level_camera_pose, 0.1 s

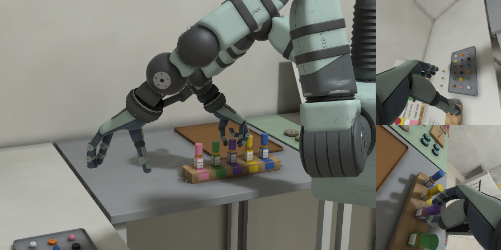R 128 552 1674, -1 100 1, 100 1 0, 26, tips 12 20 104, 20 58 105, 5 59 106, -9 34 56. L -117 391 1059, 0 100 0, 92 0 -38, 81, tips 13 10 103, 18 -89 104, 3 -89 105, -11 -90 102. Base. Camera 1444, 0 29 96, 100 0 0
R532638668499600501600501500026t500500500i500500500m500500500r500500500 L471598515500600500592500462081t500500500i500500500m500500500r500500500 B500500500

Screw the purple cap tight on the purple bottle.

R532638669499600501600501500021t500504500i500497500m500495500r500500499
